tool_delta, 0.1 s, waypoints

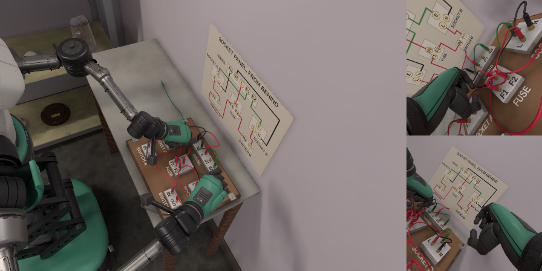R 101 730 345, 35 81 47, 48 -58 65, 5, tips 17 32 106, 18 62 108, 6 44 75, -10 40 66, -21 39 59. L 10 844 546, 9 96 27, -98 13 -16, 5, tips 17 -33 106, 18 -62 108, 7 -44 74, -10 -40 66, -22 -39 60. Base. Camera 900, 8 82 57, 99 -10 0

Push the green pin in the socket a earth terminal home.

R500500501501500500501t500500500i500500500m500500499r500499500l499500500 L500500500500501501495t500496500i501509500m499500500r500500499l500500500 B500500501
